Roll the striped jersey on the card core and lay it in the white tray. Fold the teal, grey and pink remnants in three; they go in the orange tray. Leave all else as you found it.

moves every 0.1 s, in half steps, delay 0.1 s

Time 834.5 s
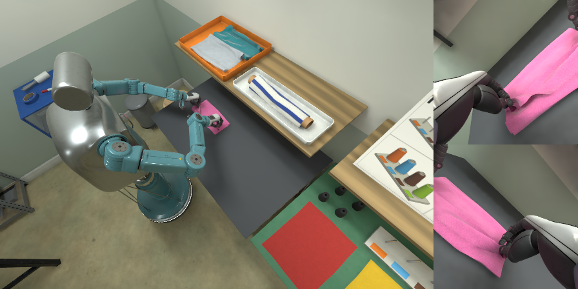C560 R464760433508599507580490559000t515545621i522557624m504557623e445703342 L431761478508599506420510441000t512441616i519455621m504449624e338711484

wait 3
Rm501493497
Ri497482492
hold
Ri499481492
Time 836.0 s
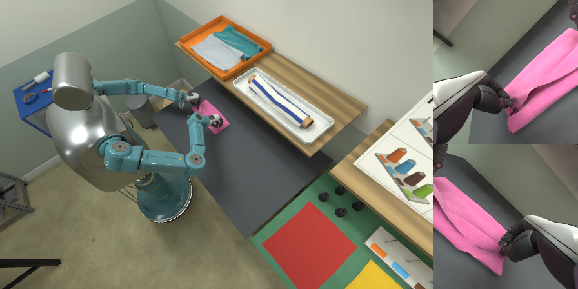C560 R464760433508599507580490559000t512547621i523553624m504558625e445703342 L431761478508599506420510441000t512441616i519455621m504449624e338711484

Rt507523488
hold
Rt510523489
hold
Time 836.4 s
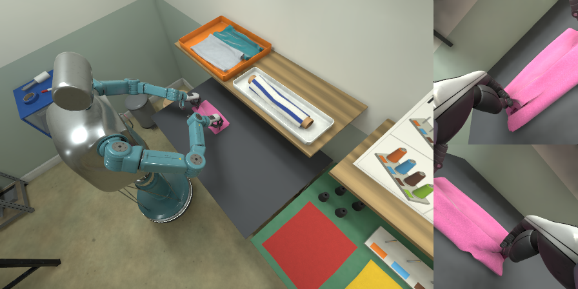C560 R464760433508599507580490559000t508547621i517554624m503559626e445703342 L431761478508599506420510441000t512441616i519455621m504449624e338711484

hold
hold
hold
hold
Rt510523488
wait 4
R502500500500500498500
R504500503501500496500t509516493i502487494m502491496 L502500502502500498500t505497499i500504498m501503498
R504500503503500494500t507499500i502498499m501497498 L504498503505500495500t504513505i501493502m500496500
